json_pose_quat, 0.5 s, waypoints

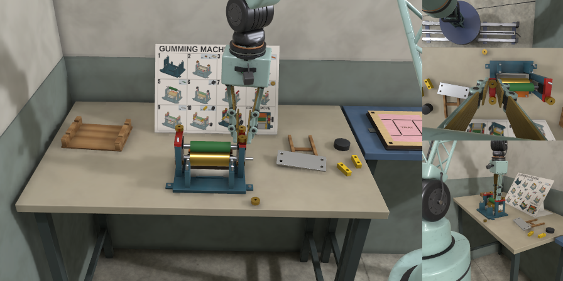R 396 -521 979, 0 0 -100, 99 -13 0, 24. Base. Camera 468 509 1627, 1 -84 -55, -100 -2 1
{"arm": {"position": [0.396, -0.521, 0.979], "rotation": [0.000, 0.752, 0.659, 0.001], "gripper": 0.024}, "base": [0.000, 0.000, 0.000]}

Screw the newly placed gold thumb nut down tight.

{"arm": {"rotation": [0.000, 0.948, 0.319, 0.000], "gripper": 0.013}}
